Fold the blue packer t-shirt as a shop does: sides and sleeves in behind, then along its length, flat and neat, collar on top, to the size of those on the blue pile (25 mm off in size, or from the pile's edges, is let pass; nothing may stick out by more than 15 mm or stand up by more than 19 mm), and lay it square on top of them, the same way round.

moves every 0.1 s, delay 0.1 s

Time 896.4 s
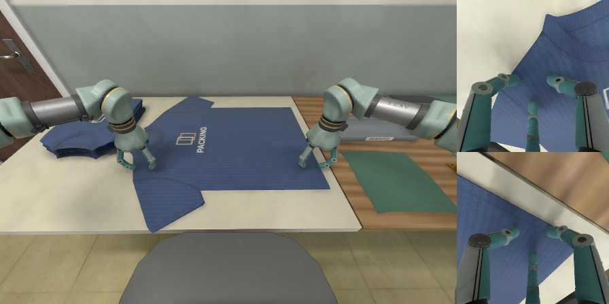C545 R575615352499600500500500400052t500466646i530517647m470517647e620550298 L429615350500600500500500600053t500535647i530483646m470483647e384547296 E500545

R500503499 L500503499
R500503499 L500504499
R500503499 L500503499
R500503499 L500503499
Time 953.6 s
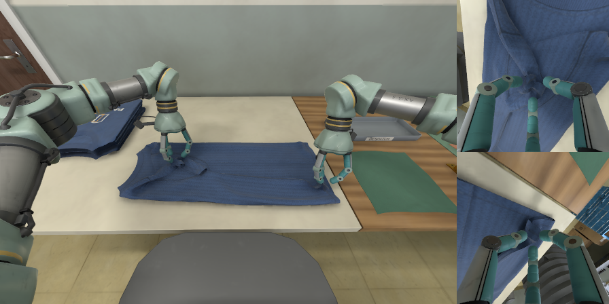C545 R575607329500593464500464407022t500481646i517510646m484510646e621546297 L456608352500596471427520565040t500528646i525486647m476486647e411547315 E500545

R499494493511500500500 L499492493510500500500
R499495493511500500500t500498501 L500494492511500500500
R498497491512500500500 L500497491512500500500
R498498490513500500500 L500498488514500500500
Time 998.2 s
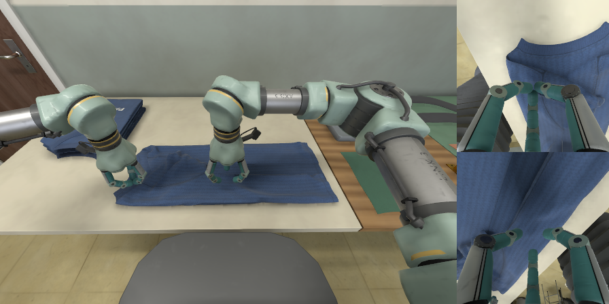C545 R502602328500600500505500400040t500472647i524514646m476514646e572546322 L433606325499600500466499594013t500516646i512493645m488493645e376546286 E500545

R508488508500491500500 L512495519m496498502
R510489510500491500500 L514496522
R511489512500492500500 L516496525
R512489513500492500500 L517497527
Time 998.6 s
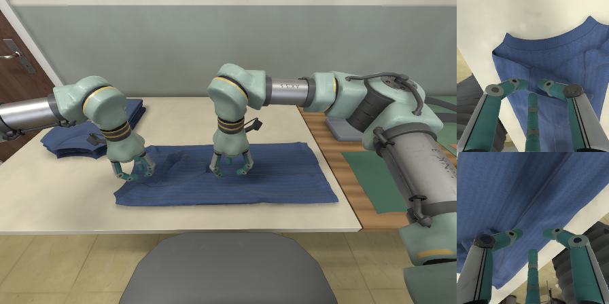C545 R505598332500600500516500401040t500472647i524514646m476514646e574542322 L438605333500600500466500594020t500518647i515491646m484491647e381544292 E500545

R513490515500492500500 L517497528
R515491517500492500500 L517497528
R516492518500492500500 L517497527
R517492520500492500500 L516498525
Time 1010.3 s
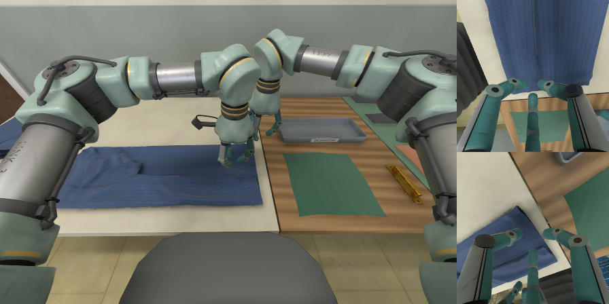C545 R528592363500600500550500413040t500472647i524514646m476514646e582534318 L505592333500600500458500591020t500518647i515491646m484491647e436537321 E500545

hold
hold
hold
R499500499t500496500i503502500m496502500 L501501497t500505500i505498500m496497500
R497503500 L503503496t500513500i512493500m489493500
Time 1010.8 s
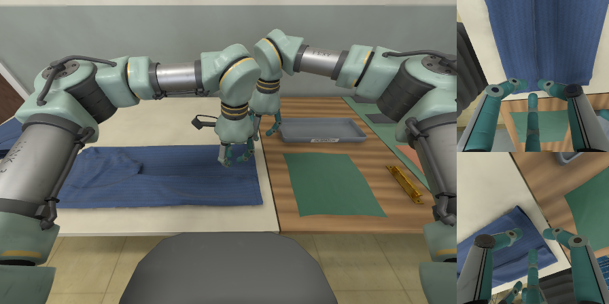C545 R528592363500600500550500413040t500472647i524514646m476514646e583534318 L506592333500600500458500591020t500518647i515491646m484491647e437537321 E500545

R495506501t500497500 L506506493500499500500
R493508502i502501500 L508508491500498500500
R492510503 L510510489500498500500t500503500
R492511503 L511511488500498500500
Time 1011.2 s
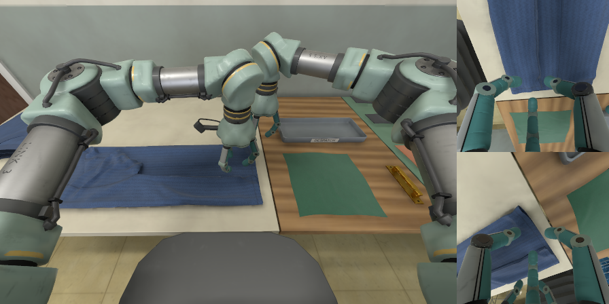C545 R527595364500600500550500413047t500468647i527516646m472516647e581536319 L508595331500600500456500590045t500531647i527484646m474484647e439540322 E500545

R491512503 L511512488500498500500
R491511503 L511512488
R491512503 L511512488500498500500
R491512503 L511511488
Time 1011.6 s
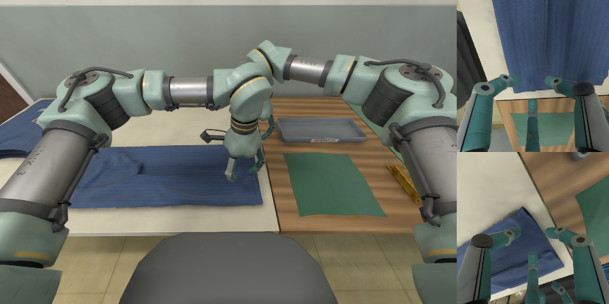C545 R524599365500600500550500413048t500468647i528516646m472516647e578538320 L511599328500600500454500589047t500531647i527484646m473484647e442542322 E500545

R491511503 L510511488500498499500
R491511504 L510511488500498499500
R492511503 L510511489
R492510503 L510510490501498500500
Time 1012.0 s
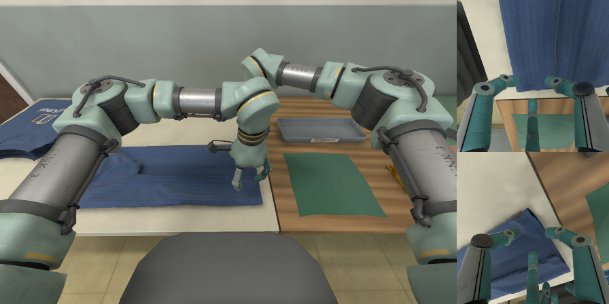C545 R521603367500600500550500413048t500468647i528516646m472516647e575541321 L515603324500600500452500588047t500531647i527484646m473484647e445546323 E500545

R494507502500501500500 L508509491
R495505501 L506506493500499500500
L503502496500499500500
L501500498
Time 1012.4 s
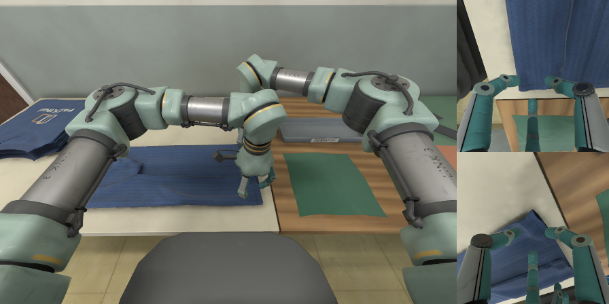C545 R519607368500600500549500413048t500468647i528516646m472516647e572543322 L518607321500600500451500587047t500531647i527484646m473484647e449549323 E500545

R499499499
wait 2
R499501498 L499501499
R499504498 L499504499
R499508498 L499508499
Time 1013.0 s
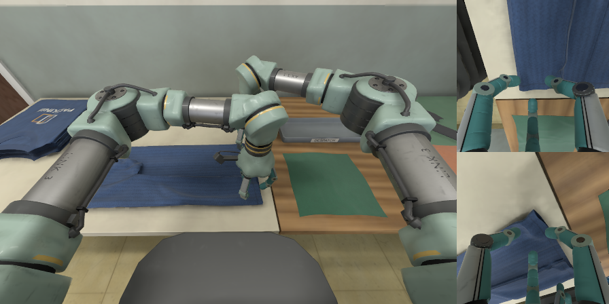C545 R518607368500600500549500413048t500468647i528516646m472516647e571544322 L519607321500600500450500587047t500531647i527484646m473484647e449549323 E500545

R499510499 L499510499
R498511499 L499511499
R498511498 L499512499
R498512498 L499512499
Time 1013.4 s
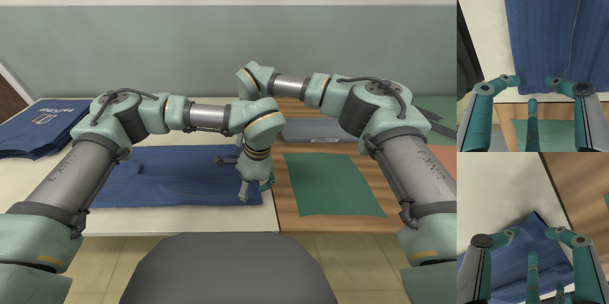C545 R518611368500600500549500413048t500468647i528516646m472516647e571546322 L519611321500600500450500587047t500531647i527484646m473484647e449552323 E500545

R498511498 L499512499
R499509498 L499510499
R499507498 L499507499
R499504498500499500500
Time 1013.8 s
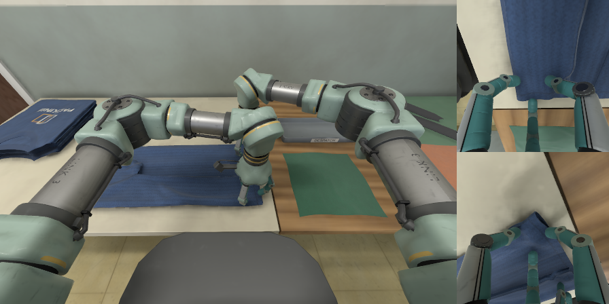C545 R517615368500600500549500413048t500468647i528516646m472516647e571549322 L518616321500600500450500587047t500531647i527484646m473484647e449555323 E500545

L500501499
hold
R500499499
hold
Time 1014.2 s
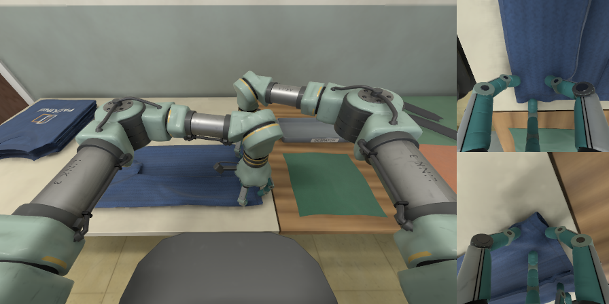C545 R517617368500600500550500413048t500468647i528516646m472516647e571550323 L519617321500600500450500587047t500531647i527484646m473484647e449556323 E500545

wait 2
R500501498 L499500499
R500502498 L499501499
R500503499 Lm499501500
L500501499
L500501499i500500501
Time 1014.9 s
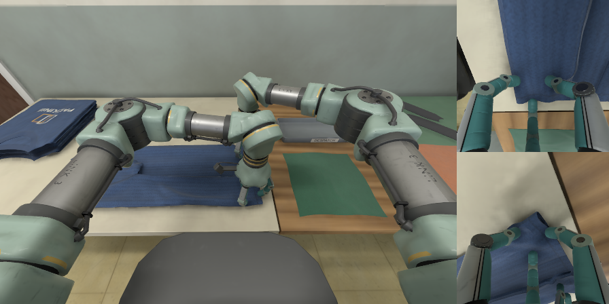C545 R517617368500600500550500413047t500468647i528516646m472516646e571550323 L518617321500600500450500587047t500531647i527484646m473484647e449556323 E500545

R500501499
hold
Lm499500500
Li501500500
Ri500500501
Rm500499500
Rt500504500i496498500m504497500 L499501499t500495500i496502500m504502500
R499502499i496497500m504498500
Rt500505500m504498500 L499502499t500495500
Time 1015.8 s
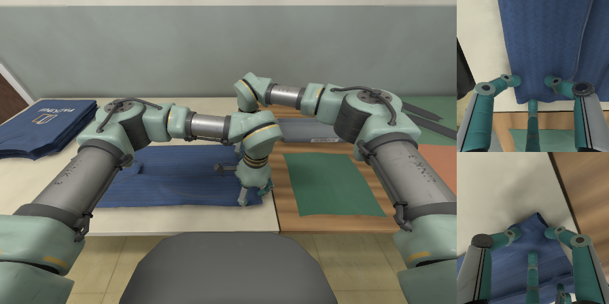C545 R517618368500600500550500413044t500470646i526515646m474515646e571550323 L519617321500600500450500587044t500530647i526485646m474485646e449556324 E500545

Rt500505500i496498500m504498500 Lt500495500i496502500m504502500
Rt500505500i496498500m504497500 Lt500495500
R500502499t500505500m504497500 Lt500494500i496502501m503502501
Rt500505500i497498501m505497500 Lt500494500m503502501
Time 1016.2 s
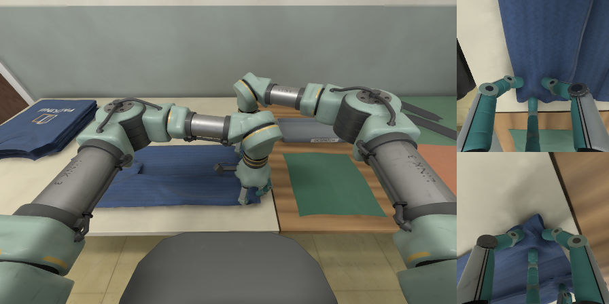C545 R517618368500600500550500413034t500476647i521513646m477513647e570550323 L518617321500600500450500587034t500524647i522488646m478487646e449556324 E500545

Rt500505500i497498501m505497500 Lt500494499i496502500m504502500
Rt500505500i497498501m505497500 Lt500494500i495503500m505503500
R500503499t500505500i496497500m505497500 Lt500494500i495503500m505503500
Rt500505500i495497500m506496499 Lt500495500i496502500
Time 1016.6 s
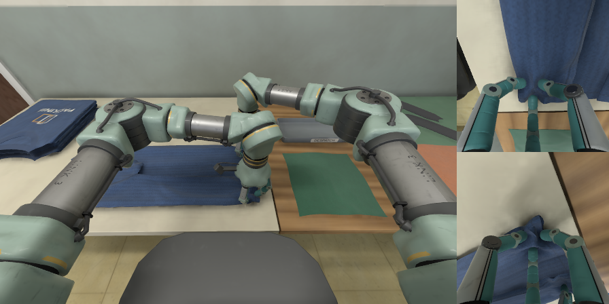C545 R517617368500600500550500413026t500481647i519511647m480512647e570550323 L519617321500600500450500587023t500517647i517490647m482489647e449556324 E500545

R500503499t500506500i495497500m506496499 Lt500494499i495502500m505503500
Rt500506500i495497500m506496499 Lt500493499i495502500m505503500
R501502499t500506500i495497500 Li495502500m505503500
Rt500506499i495497500m506496499 Lt500495500i495503500m505503500
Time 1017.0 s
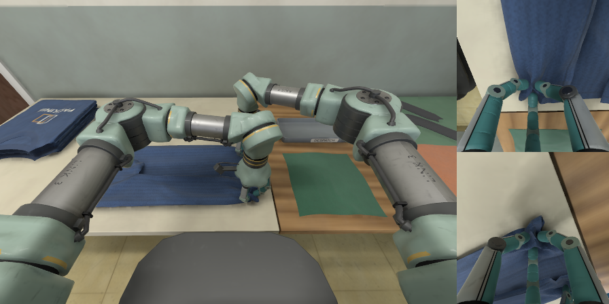C545 R517617368500600500550500413017t500486647i515509647m484510647e570550323 L519617321500600500450500587014t500512647i514492647m485491647e449556324 E500545

Rt500507499i495497500 Lt500495500i495503500m505503500
Rt500507499i495497499m506496499 Lt500495500i495503500m506503500
Rt500507499i499499499m506496499 Lt500494499i498500499m506503499
Rt500504498i497498498m504498498 Lt500493499m502501499
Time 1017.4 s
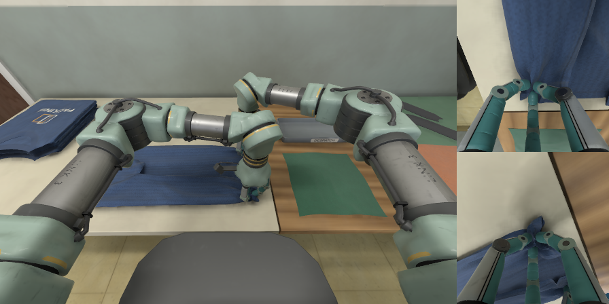C545 R517617368500600500550500413010t500491648i512507647m486508648e571550323 L519617321500600500450500587007t500508648i512494648m488493648e449556324 E500545

Rt500514492i484490491m517490490 Lt500496498i494503497m506503497
Rt500522485i473484481m527484480 L500502499t500487492i481511489m518510489
R500502499t500526482i469481475m532481474 Lt500479485i471517479m528517479
Lt500475482i467519473m533519473
R500502499
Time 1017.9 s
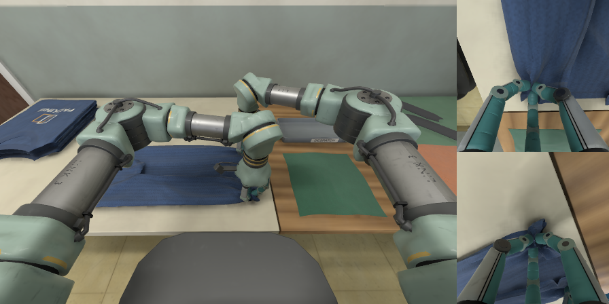C545 R517618368500600500550500413005t500493646i509507646m489507647e571550323 L519617321500600500450500587003t500505647i511494647m490494647e449556324 E500545

L499502499
hold
hold
R500503499
hold
L499503499
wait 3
L500502499
R500502499
hold
hold
L499503499
hold
hold
R500503499
hold
hold
R500500499 L499500499
R499497499 L498497499
R497493499 L496493499
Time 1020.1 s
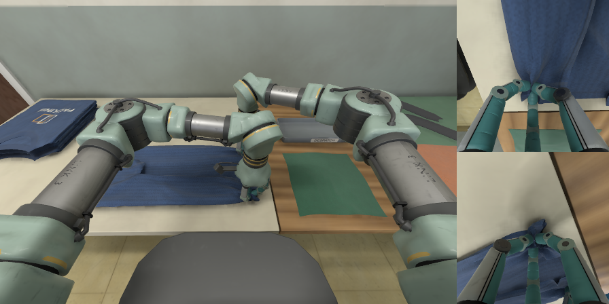C545 R517617368500600500550500413005t500493646i509507646m489507646e570550323 L518617321500600500450500587003t500505647i511494647m490494647e449556324 E500545

R495489499 L495489499
R494485499 L494485498
R494483498 L494484498
R494483499 L494484498
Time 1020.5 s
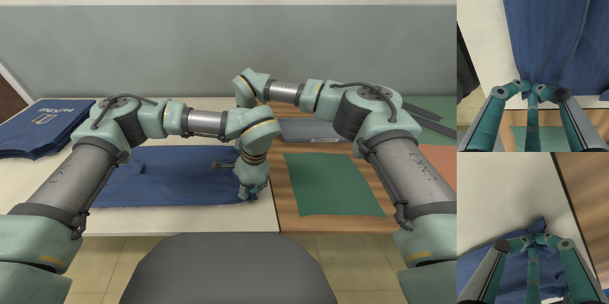C545 R516614368500600500550500413005t500493646i509507646m489507646e569548323 L517614321500600500450500587003t500505647i510494647m490494647e447554323 E500545

R495483499 L495485498
R495484500501501499500 L495484498
R495485499 L495485499
R495487499 L495487499
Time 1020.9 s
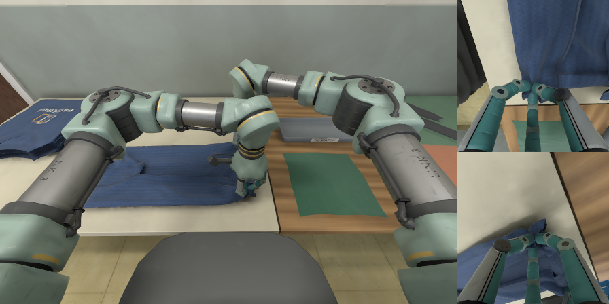C545 R514609368500600500549500413005t500493646i509507646m489507646e568545323 L515608320500600500450500587003t500505647i510494647m490494647e445550323 E500545

R497489499500500500500 L496490499
hold
hold
hold
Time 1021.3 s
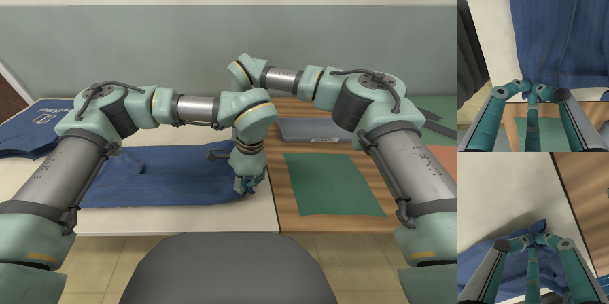C545 R513606368501600500549500413005t500493646i509507646m489507646e566542322 L514606321500600500450500587003t500505647i510494647m490494647e444548323 E500545

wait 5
R498496499 L498496499
R496493499500500501500 L496493499500501501500
R493489498 L493489499
R491486498500500502500 L491487499499500502500
R488483498 L489484499
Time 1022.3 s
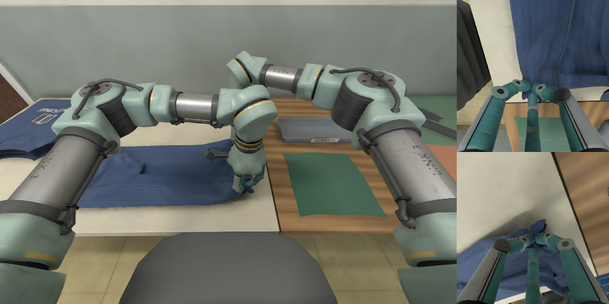C545 R512604368500600500549500413005t500493646i509507646m489507646e566542322 L513604321499600500451500587003t500505647i510494647m490494647e444546323 E500545

R487481498500500502500 L487481500500500502500
R486481498500500502500 L486480500500500502500
R485480498500500502500 L485480500500500502500
R485480498500500502500 L485480499500500502500
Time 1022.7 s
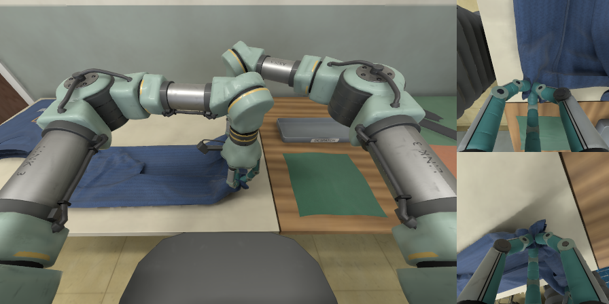C545 R507598368498600500549501413005t500493646i509507646m489507646e563539322 L508598321497600500451499587003t500505647i510494647m490494647e441541322 E500545

R485480498500500502500 L485481499500500502500
R485481497 L485481499
R484481497 L485482499500500500500
R484481497500500499500 L484481499500500499500
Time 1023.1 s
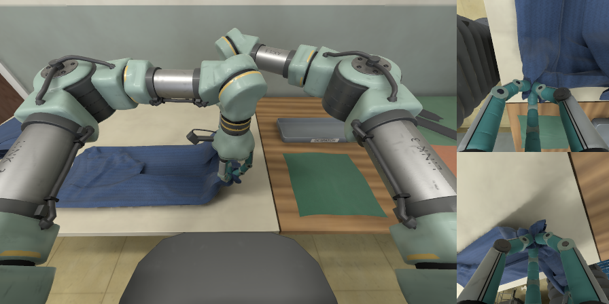C545 R501591367495600500549502413005t500493646i509507646m489507646e557534322 L503591321495600500451498587003t500505647i510494647m490494647e435535320 E500545

R483482498500500498500 L483482499500500498500
R484482498 L483482499500500498500
R484483498500500498500 L483483498500500498500
R485484497500500498500 L485484498
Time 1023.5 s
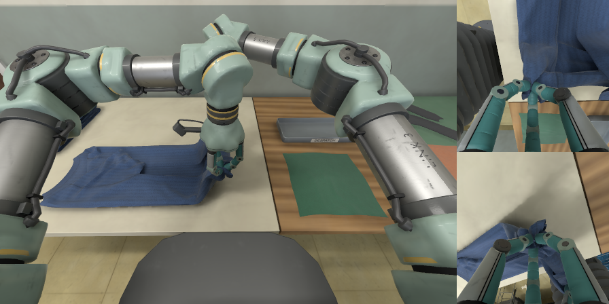C545 R496585367497600500549501413005t500493646i509507646m489507646e551531321 L497586321497600500451499587003t500505647i510494647m490494647e430532319 E500545

R487485498501500498500 L487485499500500499500
R490488498 L490488499500500499500
R493492498500500499500 L493492499
R496495498 L496495499500500499500
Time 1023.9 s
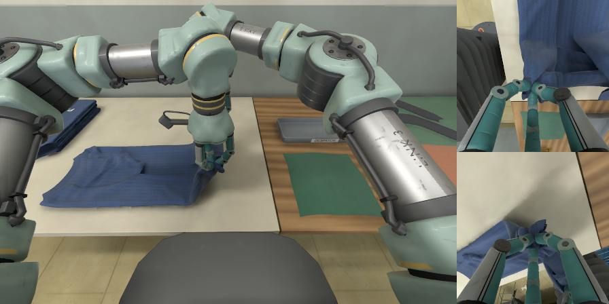C545 R491580367499600500549500413005t500493646i509507646m489507646e542528319 L492580321499600500451500587003t500505647i510494647m490494647e424530316 E500545

hold
hold
hold
hold
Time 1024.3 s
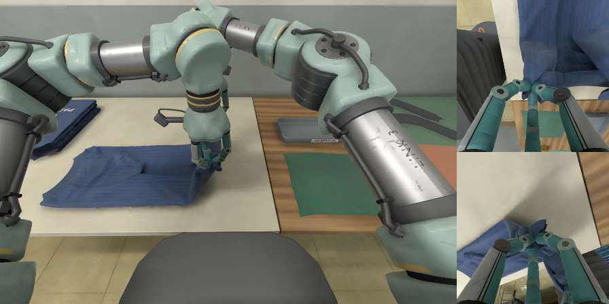C545 R490580367500600499549500413005t500493646i509507646m489507646e541527318 L491580321500600500451500587003t500505647i510494647m490494647e423530316 E500545

hold
R502499498 L502499498
hold
hold
hold
L501499499
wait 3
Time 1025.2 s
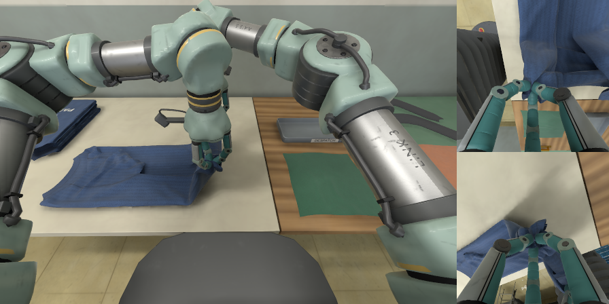C545 R490580367500600500549500413005t500493646i509507646m489507646e541527318 L492580321500600499451500587003t500505647i510494647m490494647e423530316 E500545

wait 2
R502498498 L502499499 B500501500
R503498498 L503499499 B500502500
R505499498 L504499498 B500503500
R505499497 L505499498 B501504500
R507499497 L506498498 B501505500
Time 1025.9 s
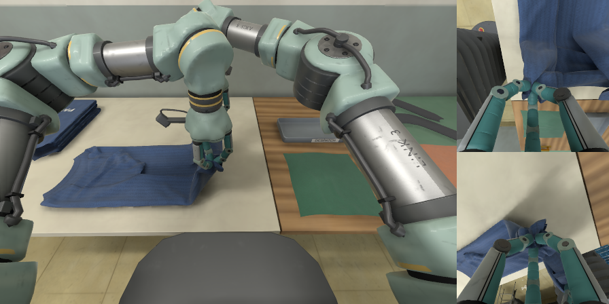C545 R491580367500600500549500413005t500493646i509507646m489507646e542527318 L492580321500600499451500587003t500505647i510494647m490494647e424530316 E500545

R508499498 L508499498 B501506500
R509499498 L508499498 B500507500
R509498497 L510499497 B501509499
R510498497 L510498498 B501510499
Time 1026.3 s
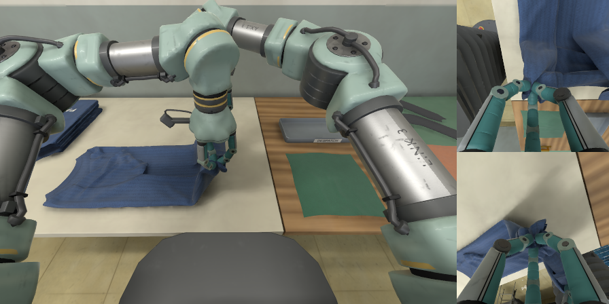C545 R493580366500600500549500413005t500493646i509507646m489507646e545527319 L495580320500600499451500587003t500505647i510494647m490494647e426530317 E500545

R511499497 L512498498 B501510500
R513500498 L512499498 B501511500
R515499497 L514499497 B501512500
R515498497 L515499497 B501513499
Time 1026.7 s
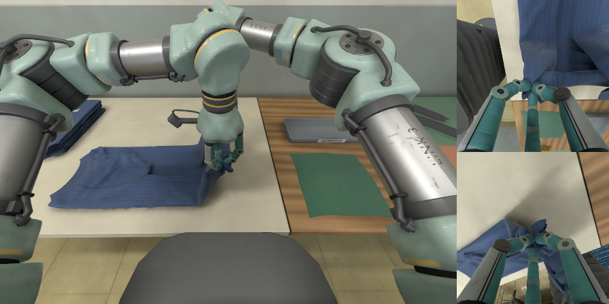C545 R497580366500600500549500413005t500493646i509507646m489507646e550526319 L499580320500600499451500587003t500505647i510494647m490494647e430529318 E500545

R515498496 L515499497 B501513500
R516498496 L516499497 B502514500
R517499497 L517499497 B502515500
R517499497500499500500 L517499498 B502516499
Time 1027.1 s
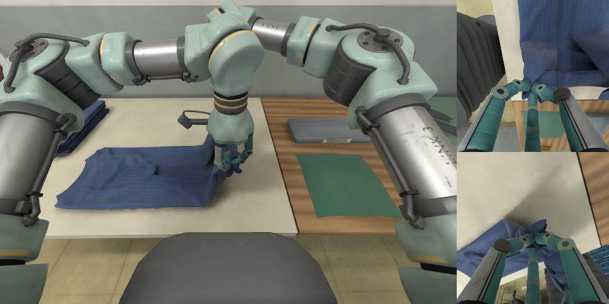C545 R502580366500600500549500413005t500493646i509507646m489507646e556526320 L504580319500600499451500587003t500505647i510494647m490494647e435529319 E500545

R517499497 L518499497 B501516499
R518498496 L518498497 B502516499
R519498496 L519498496 B502516500
R520499497 L520498497500499500500 B502517500
